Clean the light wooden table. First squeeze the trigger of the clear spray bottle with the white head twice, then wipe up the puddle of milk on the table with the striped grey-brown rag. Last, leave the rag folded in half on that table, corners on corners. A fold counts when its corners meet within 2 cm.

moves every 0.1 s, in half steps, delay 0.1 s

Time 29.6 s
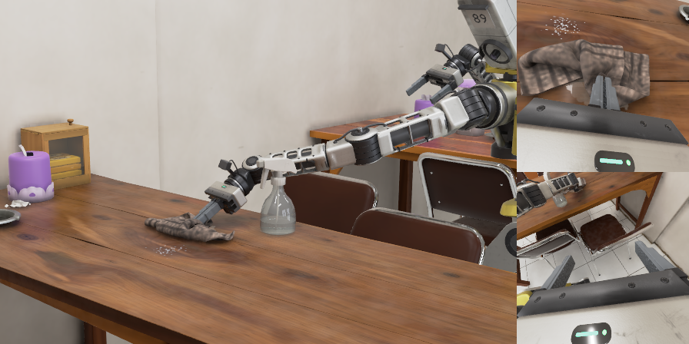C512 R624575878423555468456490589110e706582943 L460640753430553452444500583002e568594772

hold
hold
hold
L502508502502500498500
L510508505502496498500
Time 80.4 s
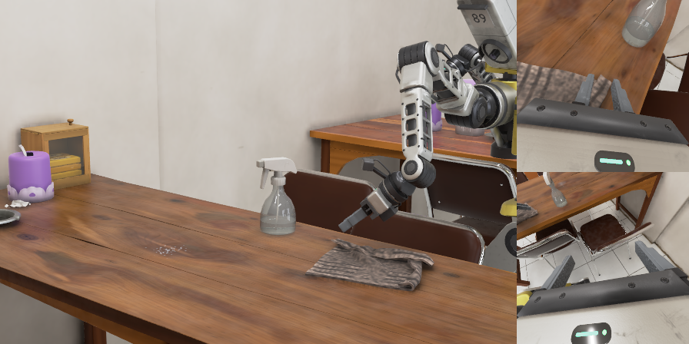C512 R624575878423555468456490589110e706582943 L550630711429565528536500593047e595537739

L492514505500506502500
L489528509500510502500
L487536511500510500500
L489534509500508500500
L494530506500506500500
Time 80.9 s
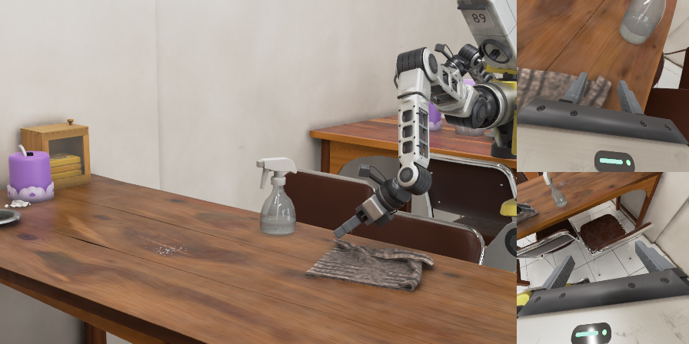C512 R624575878423555468456490589110e706582943 L548635712430564532542500591056e594541737

L498524502
L498520502500502500500
L498512500
hold
hold
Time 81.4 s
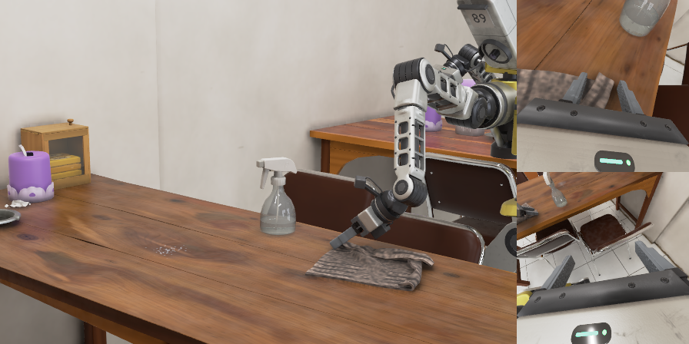C512 R624575878423555468456490589110e706582943 L547641713432564535545500589056e592547735

hold
L502500502500500500460
L504500502500500500460
L506500504500500500465
hold
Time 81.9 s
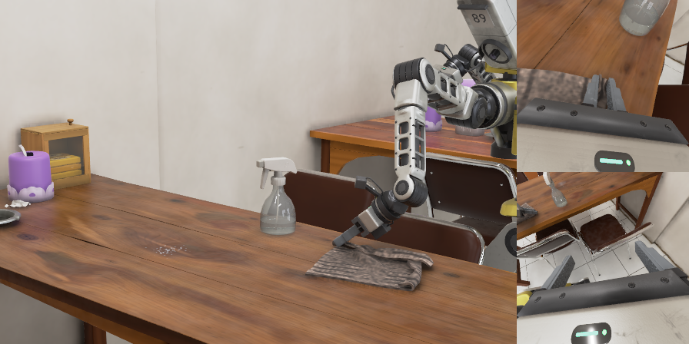C512 R624575878423555468456490589110e706582943 L547641713431564534545500589006e592547735

hold
L500500500
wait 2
L498490496498498500500
L495476488498496500500
L490456473500492500500
